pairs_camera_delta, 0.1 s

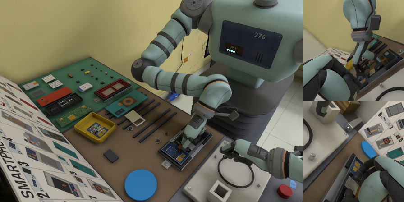R 126 148 637, -3 78 63, -74 41 -54, 13, tips 14 21 90, 14 57 91, 6 36 62. L 203 151 532, -34 50 79, 75 66 -9, 0, tips 18 -37 67, 15 -40 105, 5 -37 62. Base. Camera 537, 1 -77 -64

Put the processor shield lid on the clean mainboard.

R: position x=+0 y=+1 z=+1 grip=-7 thumb thumb_x=+0 thumb_y=+5 thumb_z=+1 index index_x=+0 index_y=-4 index_z=+1 middle middle_x=+0 middle_y=+1 middle_z=+0 | L: position x=+0 y=+0 z=+0 thumb thumb_x=+0 thumb_y=+0 thumb_z=+0 index index_x=-1 index_y=+0 index_z=+0 middle middle_x=+0 middle_y=+0 middle_z=+0 | base forward=+0 left=+0 turn_left=+0.0
